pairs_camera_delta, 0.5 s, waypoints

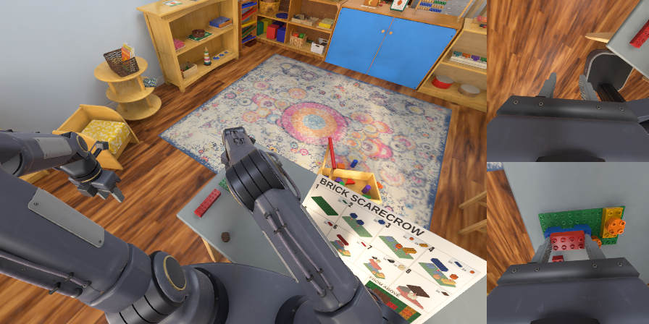R -28 59 852, 0 62 79, 79 48 -37, 63. L -414 109 655, 0 62 78, 98 14 -12, 45. Base. Camera 767, 0 -62 -78

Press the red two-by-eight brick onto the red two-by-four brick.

R: position x=+0 y=-6 z=-8 rotation rx=-0.1 ry=+0.0 rz=+0.0 grip=+11 | L: position x=+0 y=+0 z=-1 rotation rx=+0.0 ry=-0.1 rz=+0.1 | base forward=+0 left=+0 turn_left=+0.0
